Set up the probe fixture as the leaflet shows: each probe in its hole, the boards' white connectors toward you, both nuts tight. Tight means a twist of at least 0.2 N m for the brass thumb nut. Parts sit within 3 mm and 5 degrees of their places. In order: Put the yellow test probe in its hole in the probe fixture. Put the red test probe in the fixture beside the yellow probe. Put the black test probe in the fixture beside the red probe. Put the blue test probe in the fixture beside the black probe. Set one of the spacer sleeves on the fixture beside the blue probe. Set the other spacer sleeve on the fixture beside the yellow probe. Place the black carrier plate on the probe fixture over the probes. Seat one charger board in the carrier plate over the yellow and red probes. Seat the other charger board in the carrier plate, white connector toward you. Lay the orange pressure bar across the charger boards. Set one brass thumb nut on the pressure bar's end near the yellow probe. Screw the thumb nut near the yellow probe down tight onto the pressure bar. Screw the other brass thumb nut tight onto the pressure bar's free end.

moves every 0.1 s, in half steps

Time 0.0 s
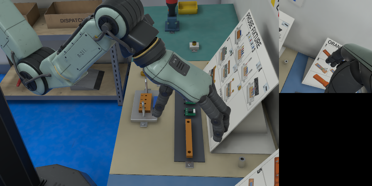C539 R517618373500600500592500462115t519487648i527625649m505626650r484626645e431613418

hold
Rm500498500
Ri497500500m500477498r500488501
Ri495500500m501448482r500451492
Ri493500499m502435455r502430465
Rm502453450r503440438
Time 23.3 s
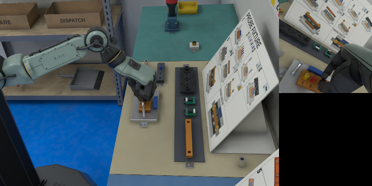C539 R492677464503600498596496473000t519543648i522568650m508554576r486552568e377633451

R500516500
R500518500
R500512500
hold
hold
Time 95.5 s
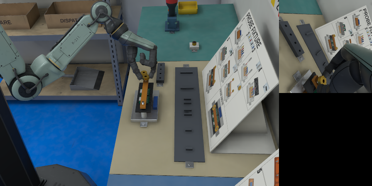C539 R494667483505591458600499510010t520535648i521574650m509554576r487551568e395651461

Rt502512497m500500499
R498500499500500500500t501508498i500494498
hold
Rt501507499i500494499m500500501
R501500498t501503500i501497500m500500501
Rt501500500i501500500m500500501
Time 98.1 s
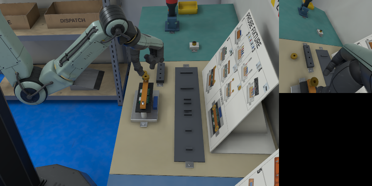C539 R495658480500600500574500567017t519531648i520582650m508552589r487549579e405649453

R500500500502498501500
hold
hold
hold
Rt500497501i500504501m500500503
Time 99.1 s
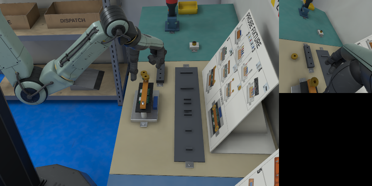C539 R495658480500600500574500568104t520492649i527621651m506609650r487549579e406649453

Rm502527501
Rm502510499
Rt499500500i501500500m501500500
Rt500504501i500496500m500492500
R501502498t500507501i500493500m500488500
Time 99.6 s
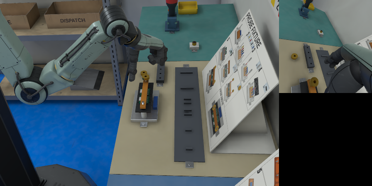C539 R495658480500600500574500568110t520490648i531619651m508617650r487549579e406649453

R502504497t500510501i500492500m500489500
R502506497t500510500i500494498m500489500
R504506498t499511500i500493499m500489500
R504506498t500511500i500492500m500489500
R503506495t500511500i500490500m500489500
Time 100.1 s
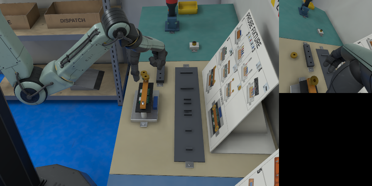C539 R496660479500600500574500568078t520506649i531607650m508600650r487549579e405649453

R503506495t500511500i500489500m500489500
R505506496t500510500i500489500m500489500
R506508494t500510500i500489500m500489500
R504508493t500510500i500489500m500489500
R503508495t500509500i500489500m500489500
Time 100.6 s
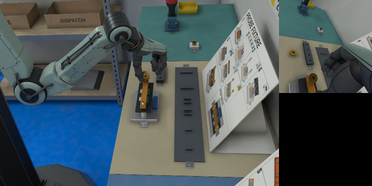C539 R497662478500600500574500568045t520522649i531589650m508582650r487549579e405649452

R502508497t500510500i500489500m500495500
R504508498t500510500i500489500m500495500
R504506498t500510500i500494500
R501506498t500504500i500495500
R501506498i500499500
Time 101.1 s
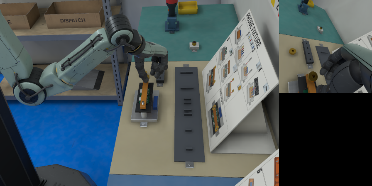C539 R498664477500600500574500568023t520534649i531577650m508576650r487549579e405649452

Rt500506498i500495499m500497499r500500499
R500504500t500503500i500499500m500500499r500500501
R500504500m500501500
R500504500r500500501
R500504500i500501500
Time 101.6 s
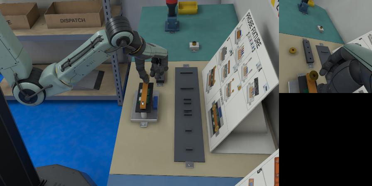C539 R498665477500600500574500568020t520537649i531575650m508576650r487549580e405649452

R498504499
R500504500
R500504500
R500504500
R500504500
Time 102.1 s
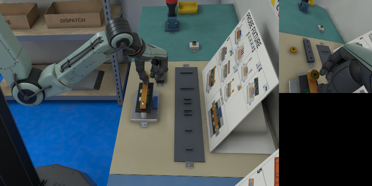C539 R498666477500600500574500568020t520537649i531576650m508576650r487549580e404650452

R500504500
R500504500
R500504500
hold
hold
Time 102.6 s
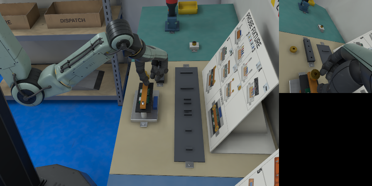C539 R498667477500600500574500568020t520537649i531576650m508576650r487549580e403650452

R497500517
R491500534
R479500541
R470500538
R463500529
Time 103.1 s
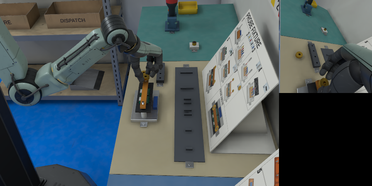C539 R493667485500600500574500568025t516532650i531576650m508576650r487549580e400650454

R467500515t506506499
R480500490t503504499
R496500472t500501500
R515502460m500497499
R530502455t499499500m499492498
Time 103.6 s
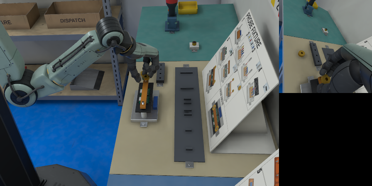C539 R492667481500600500573499568025t520537649i532579651m509583652r487549580e397651453

R534502467499502502500m499489497
R534504483i498493499m500493498
R520502505i498491498m500499500
R501500524i499493498m500502500
R482500536i500499500
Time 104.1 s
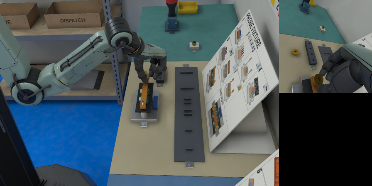C539 R497667481500600500574500567020t518535649i530573649m508575649r487549580e402650453

R470500538i501502500
R463500529t504503500
R467500515t505506499
R482500491
R497500470t500501500
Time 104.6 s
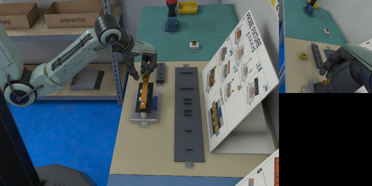C539 R490667485500600500574500568022t520537648i531576650m508580651r487549580e396651454

R516502458m500497500
R530502455m499492498
R534502467m499489498
R534504483i498493499m500493498
R520502505i497491499m500499500
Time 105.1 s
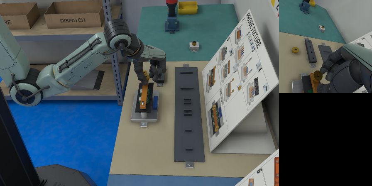C539 R497668478500600500574500567020t519536649i531577650m508573649r487549580e402650452

R501500524i498493499m500502500
R482500536i500499500
R470500538i501502500
R463500529
R467500515t506506499
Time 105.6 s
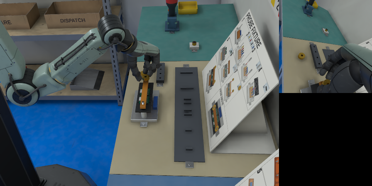C539 R491667486500600500574500567022t519535649i531576650m508576650r487549580e398651454

R482500491
R497500470t501501500
R516502458t499500500
R530502455t499499500m500492498
R534502467m499489497
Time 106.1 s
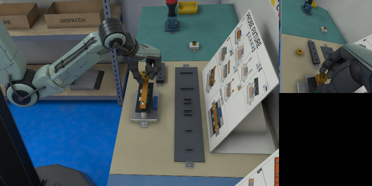C539 R494667479500600500573500568024t520537649i533583651m508577650r487549580e398651453

R534502483i498493499m500492498
R520502505i498491498m500499500
R501500524i498493499m500502501
R482500536i500499500
R470500538i500501500
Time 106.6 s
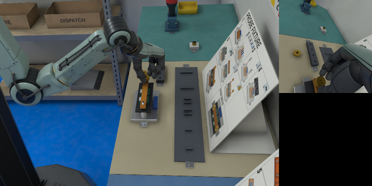C539 R495668483500600499574501567024t515532649i530574650m508575650r487549580e401650453

R463500529i501502500m500501500
R468500513t505506499
R482502491t502504500
R497500470t500501500
R516500458m500497499
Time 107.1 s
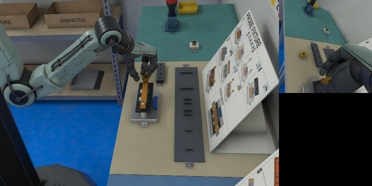C539 R490667483501600500574500568024t520537649i531576650m509585652r487549580e396651453

R529502457m499492498
R534504467m499489497
R534504483i498493499m499492497
R520502505i497491499m500499500
R503500525i498493499m500502501
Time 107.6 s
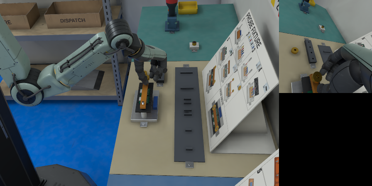C539 R497668480500600500574500567019t520537649i530575650m508574649r487549580e402650453

R482500536i499499499
R470498538i500501500
R463500529i501502500
R467500515t506506500
R482500491t503504499
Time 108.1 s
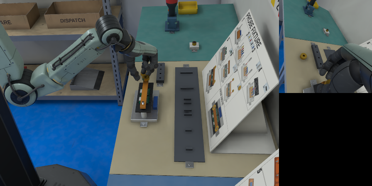C539 R490668486500600500574500567021t520536649i531575650m508577650r487549580e396651454

R497500470t500501500
R516502458
R530504455t499499500m499492497
R534504467m499489496
R533502481m500492497
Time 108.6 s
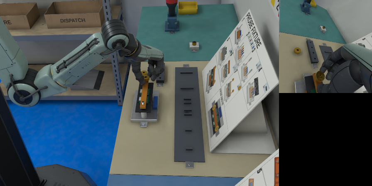C539 R496668478500600500574500568022t520537649i532581651m508574649r487549580e400650452

R521502489i498491498m500499500
Ri498493499m500502501
Ri499498500
Ri500501500
R501500503
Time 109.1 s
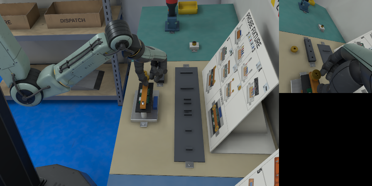C539 R497668477500600500574500567020t520536649i530575650m508575649r487549580e402650452

R499500516
R495500530
R482500536
R471500536
R463500529
